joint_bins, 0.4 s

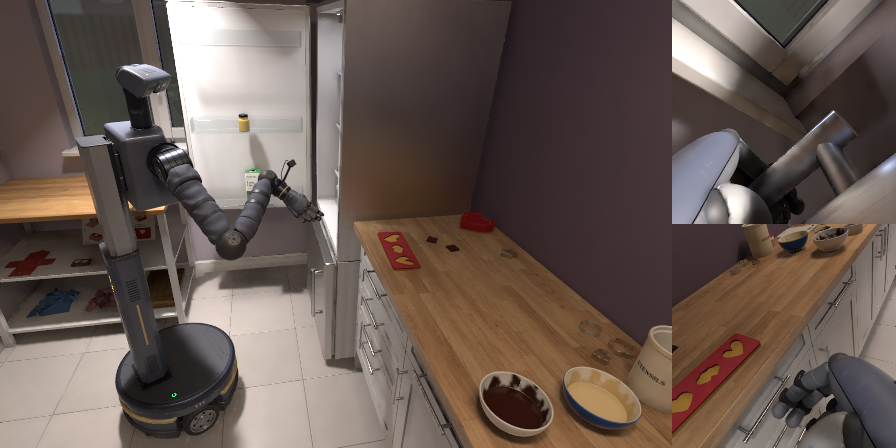R joints 10 52 -9 128 2 -106 138, 500 -448 144, 76 -11 -64, -21 -97 -9, 64, tips 16 -12 123, 21 68 125, 4 68 125, -12 50 119, -25 51 105. L joints -6 60 8 56 -9 27 153, 532 690 83, 87 -48 -13, -49 -87 -1, 0, tips 14 -53 119, 22 -48 125, 4 -44 123, -11 -41 118, -27 -52 109. Torso joints 768. Base. Camera -293 -1495 764, 57 68 -45, 77 -64 2

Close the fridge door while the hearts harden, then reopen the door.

129 128 128 127 128 128 128 171 128 128 128 128 128 128 128 128 128 128 128 128 128 128 128 133 128 123 128 126 128 126 0 128 128 128 128 128 128 128 128 128 128 128 128 128 128 128 128 128 128 128
